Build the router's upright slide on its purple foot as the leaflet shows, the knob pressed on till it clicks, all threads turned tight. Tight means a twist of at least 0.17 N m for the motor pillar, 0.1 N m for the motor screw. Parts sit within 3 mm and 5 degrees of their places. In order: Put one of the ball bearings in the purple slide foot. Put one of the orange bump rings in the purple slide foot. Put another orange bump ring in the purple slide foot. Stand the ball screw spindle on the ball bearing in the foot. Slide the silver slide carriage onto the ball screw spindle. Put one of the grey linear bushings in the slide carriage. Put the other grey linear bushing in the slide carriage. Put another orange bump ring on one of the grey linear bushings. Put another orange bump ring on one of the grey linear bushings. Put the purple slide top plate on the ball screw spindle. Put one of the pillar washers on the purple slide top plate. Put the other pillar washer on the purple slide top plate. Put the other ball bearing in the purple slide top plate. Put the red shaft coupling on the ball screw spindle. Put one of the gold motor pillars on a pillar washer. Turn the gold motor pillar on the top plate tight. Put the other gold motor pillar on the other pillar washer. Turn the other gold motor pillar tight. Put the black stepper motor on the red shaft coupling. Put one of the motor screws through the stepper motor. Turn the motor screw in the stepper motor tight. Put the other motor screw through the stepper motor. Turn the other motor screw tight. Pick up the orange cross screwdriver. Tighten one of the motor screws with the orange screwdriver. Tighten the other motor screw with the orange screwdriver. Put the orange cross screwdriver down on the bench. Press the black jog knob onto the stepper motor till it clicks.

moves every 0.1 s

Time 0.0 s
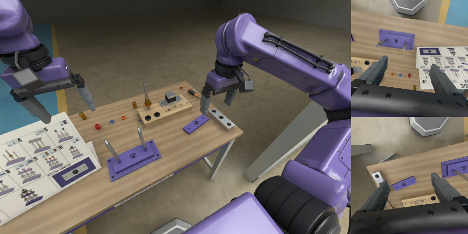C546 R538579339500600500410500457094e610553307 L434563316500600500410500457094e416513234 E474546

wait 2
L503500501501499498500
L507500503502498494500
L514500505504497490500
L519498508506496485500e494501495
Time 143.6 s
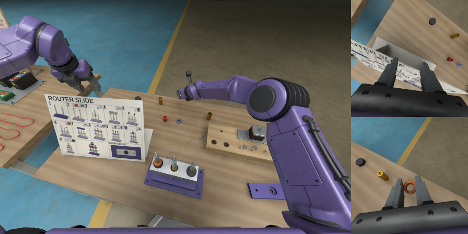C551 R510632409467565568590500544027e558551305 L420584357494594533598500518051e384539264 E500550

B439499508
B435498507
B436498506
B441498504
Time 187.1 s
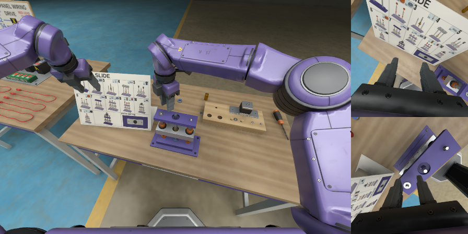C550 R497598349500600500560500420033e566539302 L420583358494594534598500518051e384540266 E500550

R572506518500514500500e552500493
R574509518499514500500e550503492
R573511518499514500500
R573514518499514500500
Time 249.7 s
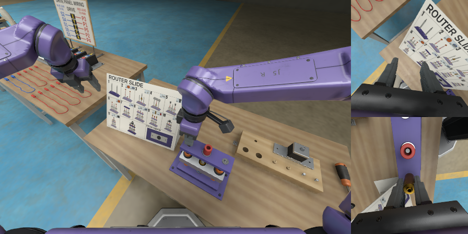C550 R516601311500600500461500408023e591523283 L420583358494594534598500518051e384540266 E500550

R500500500500500500507
R500500500500496500500
R501500500500477500500
R501499500500454500500
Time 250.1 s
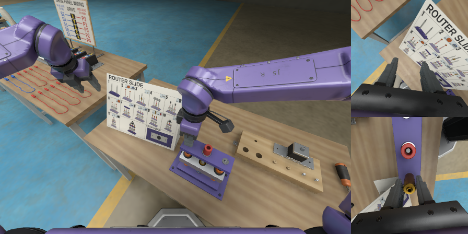C550 R516601311500600500466500406030e591524283 L420583358494594534598500518051e384540266 E500550

R501500500500435500500
R500500500500425500500
R500500500500421500500
R500500500500420500500
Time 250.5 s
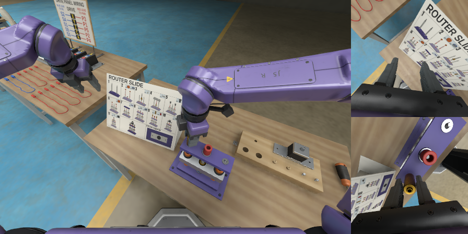C550 R516601311500600500534500406030e593526284 L420583358494594534598500518051e383540266 E500550

R500500500500419500500
R500500500500419500500
R500500500500419500500
R500500500500419500500
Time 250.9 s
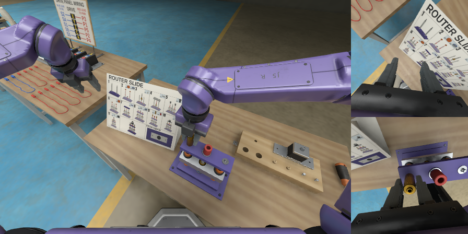C550 R516601311500600500593500462030e594528286 L420583358494594534598500518051e384540266 E500550

R500500500500419500500
R500500499500419500500
R500500499500419500500
R500500500500420500500
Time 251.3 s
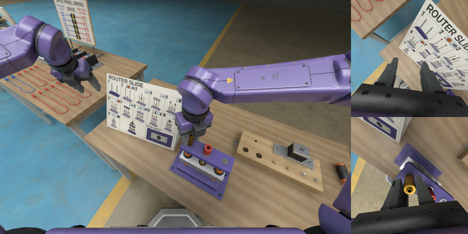C550 R516601311500600500590500543030e594530287 L420583358494594534598500518051e384540266 E500550

R500500500499420500500
R500500500499420500500
R500500500499419500500
R500500500500419501500
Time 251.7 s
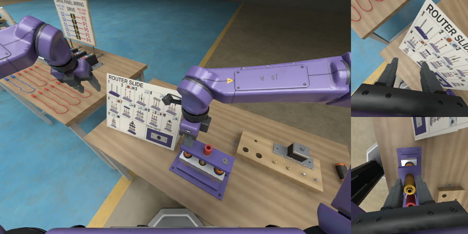C550 R516601311501600500529500596030e595532288 L420583358494594534598500518051e384540266 E500550

R500500500500419501500
R500500500500419500500
R500500500500419500500
R500500500500419500500
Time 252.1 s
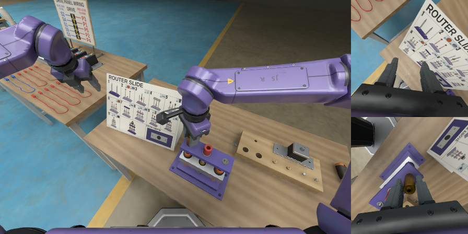C550 R516601311500600500449500586030e595533289 L420583358494594534598500518051e383540266 E500550

R500500500500419500500
R500499500499419500500
R501499500499419500500
R500500500499419500500
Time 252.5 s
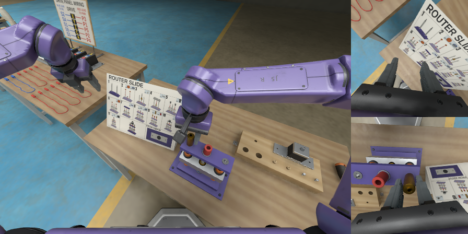C550 R516601311500600500402500519030e596534290 L420583358494594534598500518051e384540266 E500550

R500500500500419500500
R500500500500423500500
R500500500500443500500
R500500499500465500500
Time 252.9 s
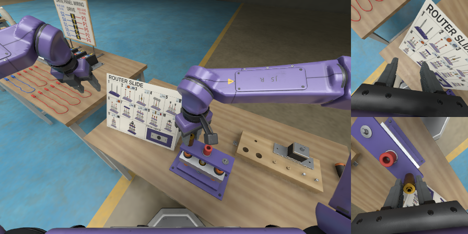C550 R516601311500600500413500450030e596534290 L420583358494594534598500518051e384540266 E500550

hold
R500500500500495500487
hold
hold
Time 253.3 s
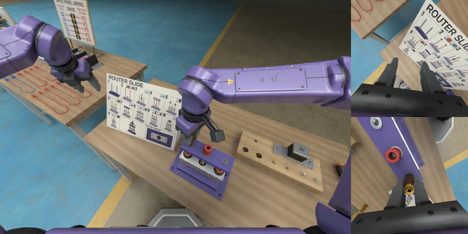C550 R516601311500600500426500433023e596535290 L420583358494594534598500518051e383540266 E500550

R500500500500500500500
R500500500500504500494
R500500500500523500500e499496497
R500500500500546500500
R500500500500565500500
